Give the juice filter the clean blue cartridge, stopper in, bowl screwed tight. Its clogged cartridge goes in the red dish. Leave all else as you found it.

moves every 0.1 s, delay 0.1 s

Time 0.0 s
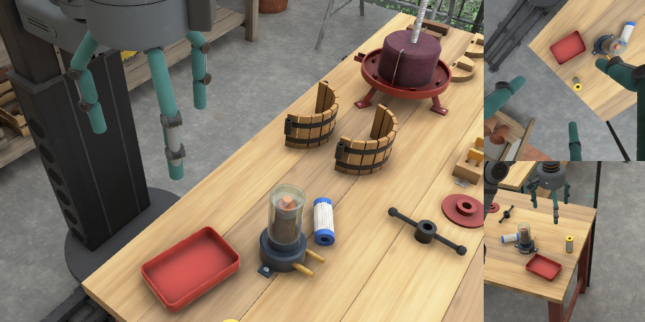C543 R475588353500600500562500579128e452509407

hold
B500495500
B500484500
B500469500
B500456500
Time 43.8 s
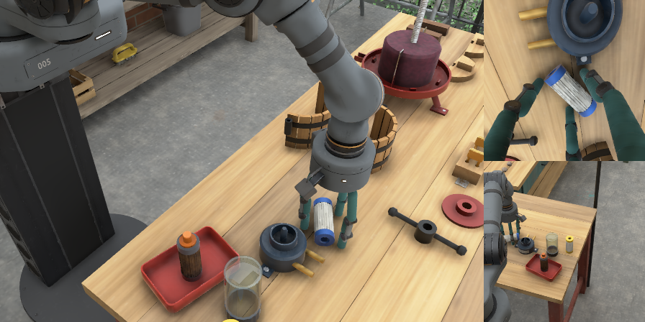C543 R541673388500600500400500509074e499560402

hold
R500500500
hold
hold
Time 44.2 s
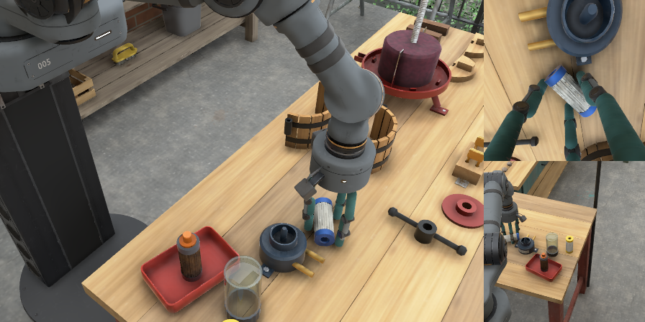C543 R541673388500600500400500510053e499560402

hold
hold
R500500500500500500493
R500498500
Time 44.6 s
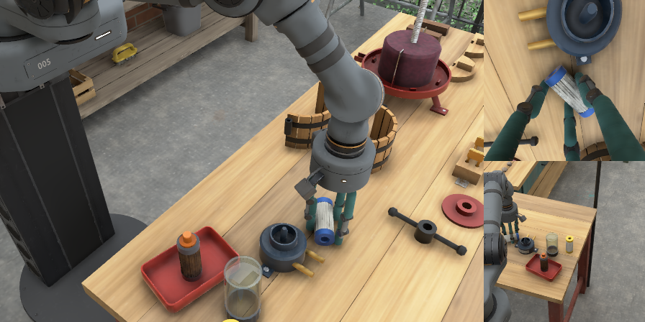C543 R541673388500600500400500510052e499560402

R500490500500500500504
R499480499499499500500
R497468498494498500500
R494461497489498501500
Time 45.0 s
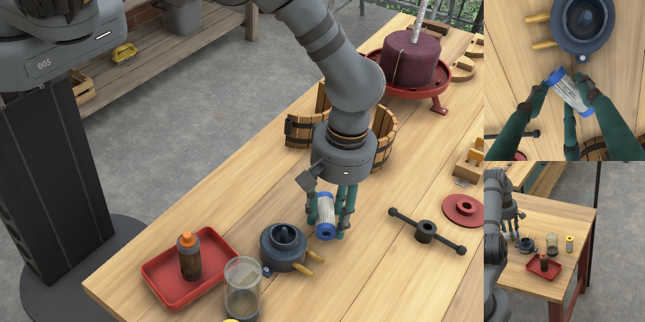C543 R541667388500600498400501509052e498556403

R490466495482497502500
R488475493476496502500
R488483492473495502500
R488487491471495501500
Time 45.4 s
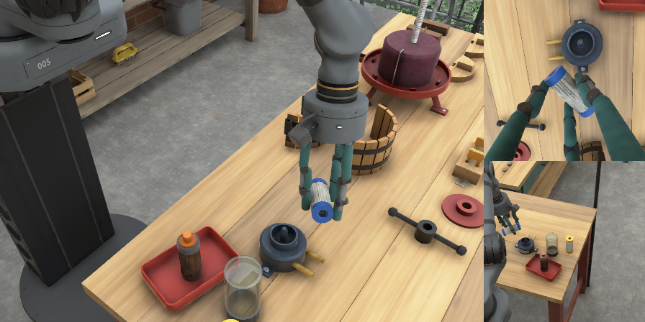C543 R535652384499594465400500502051e496540416

R488489491470495500500
R488489491470494499500
R488489492470494498500
R488488492470495498500e502529532
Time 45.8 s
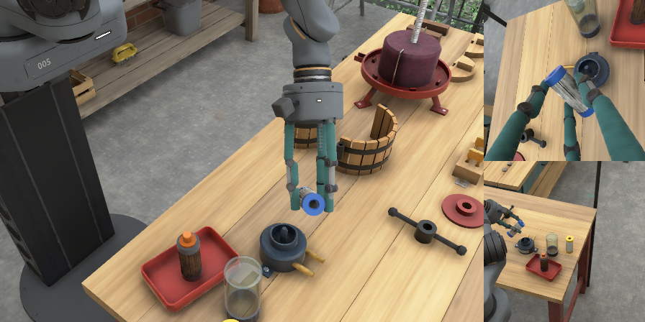C543 R530648381504574433400500495051e497542427

R488488492470495497500e504536531
R488488492470494496500e504541529
R488487494471494495500e504545526
R488487494472495495500
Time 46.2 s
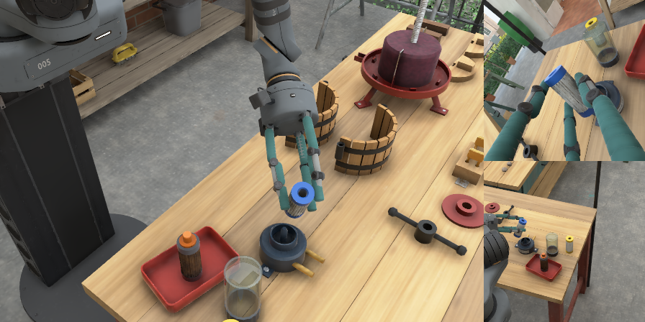C543 R525643378513538408401500486051e498556440

R489491495475495495500
R491496496479496496500
R494504498486497497500
R497511499493498499500
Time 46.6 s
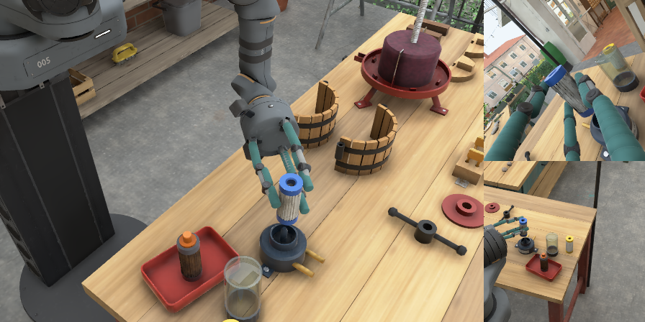C543 R521640376520504402402500480051e499576447

R499509499
R499503499500500500500
hold
hold
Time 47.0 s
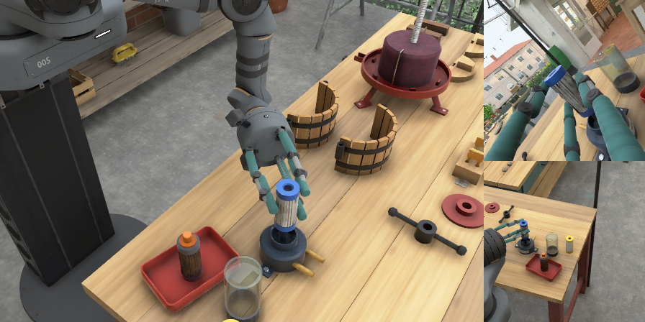C543 R520642375521500402402500479051e499584447

R500507500
R500513499
R500516499
R500516500
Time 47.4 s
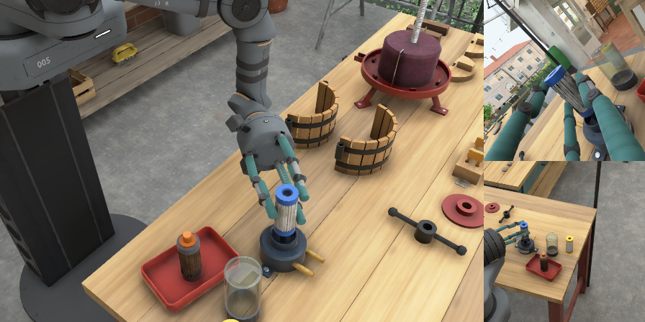C543 R520646375521500402402500479051e499587447

R500515500
R500514500
R500509500
hold
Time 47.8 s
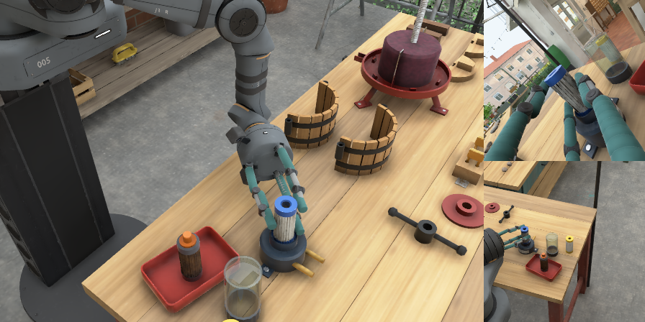C543 R520652375521500402402500479051e498593446

hold
hold
R500500500500500500512
hold
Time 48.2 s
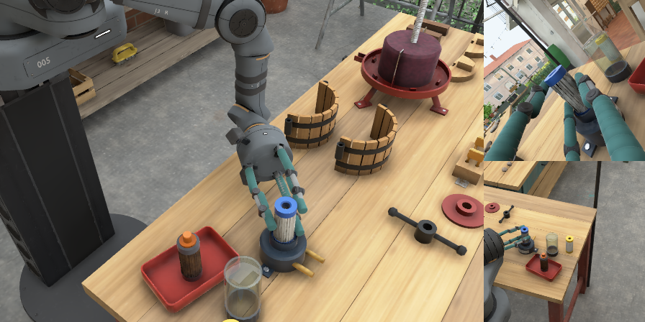C543 R520653375521500402402500479052e498594446

hold
hold
R500498501
R498492507
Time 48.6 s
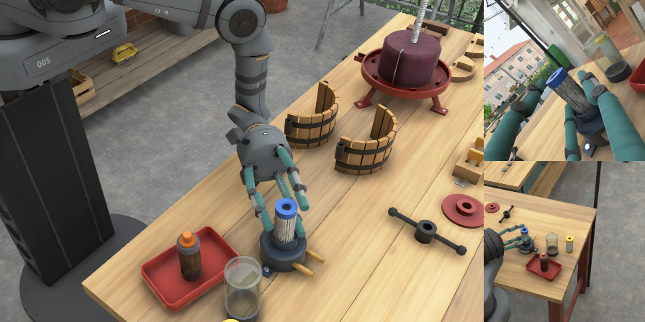C543 R520652375521500402402500479064e498594446

R497484514
R496477519504502501500
R494476520509505502500
R493482513517510503500
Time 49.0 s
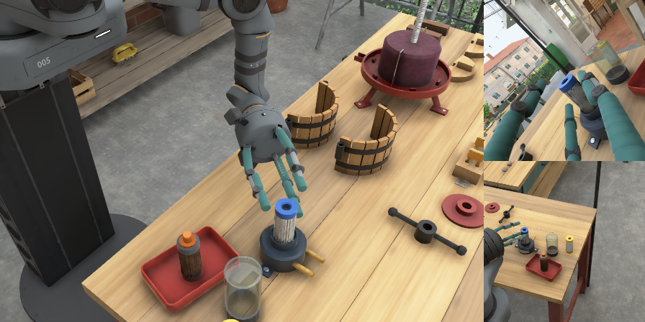C543 R518644383519507402402500481064e499580454

R493489504525513503500
R493494499530515503500
R493495498531516502500
R494495499531516500500
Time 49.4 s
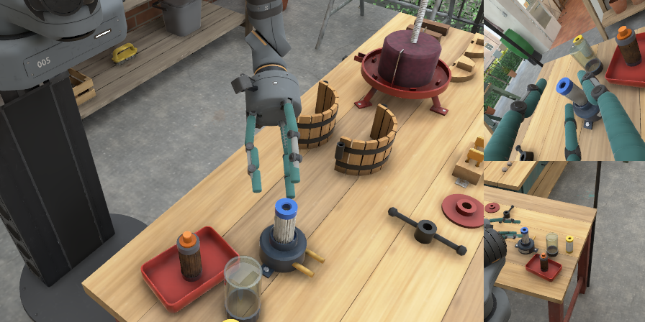C543 R515640384498547412400500502064e497550444

R495495500531516498500
R496495499531516496500
R497495499531515494500
R496494500531515492500
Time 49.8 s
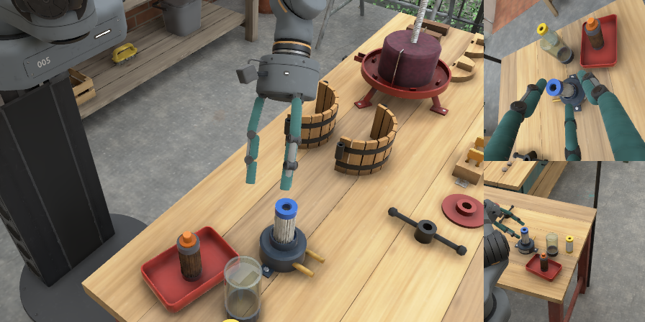C543 R513638384486578439403500522064e491534430

R494494498530516490500
R487495493528515489500
R478496487525514489500e459483450
R467499478518512491500
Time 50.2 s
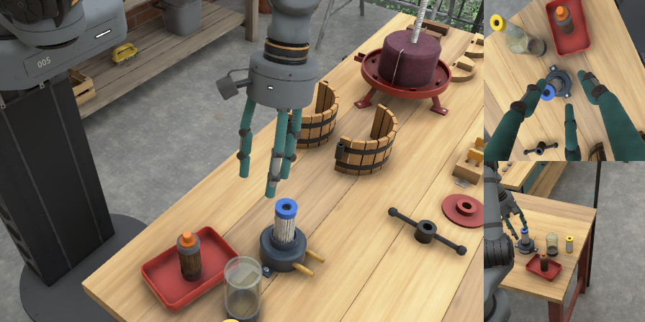C543 R507636382492598483411500546064e474520405

R458502472511510494500
R454504471507508496500
R455505472505507497500
R460504475504506498500
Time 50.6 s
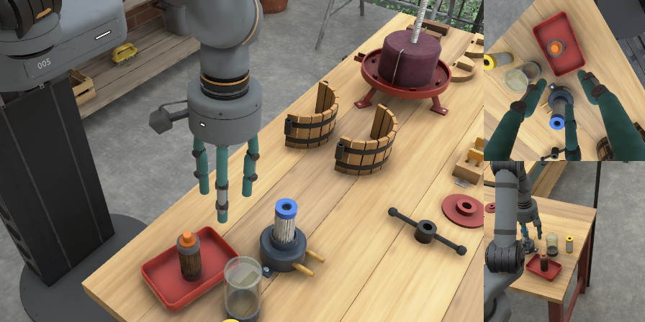C543 R490637372498600495417501556064e461517393

R468504480503505499500
R480508487502503499500
R490511494501502500500
R497508498
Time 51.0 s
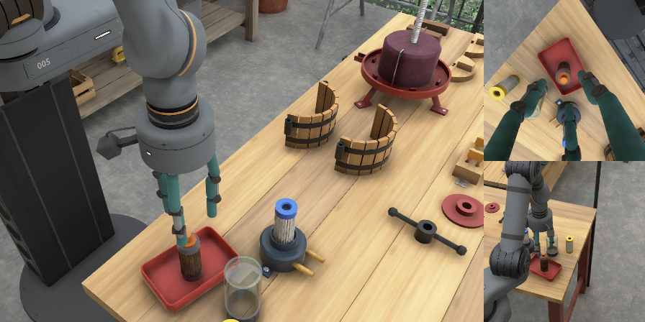C543 R478640365501600500421501561064e452516384

hold
hold
hold
R499507500500500500470
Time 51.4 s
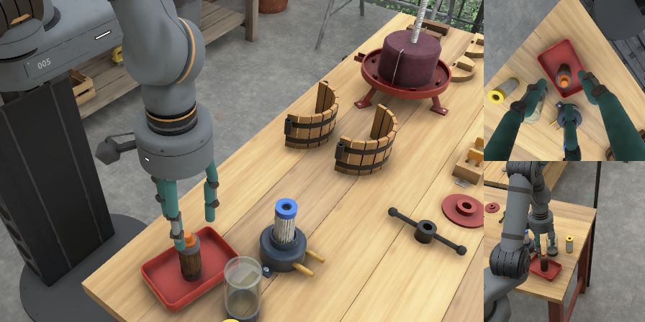C543 R478641365500600500421500561064e452517383

R499515499
R499518499
R500515500
R500508500
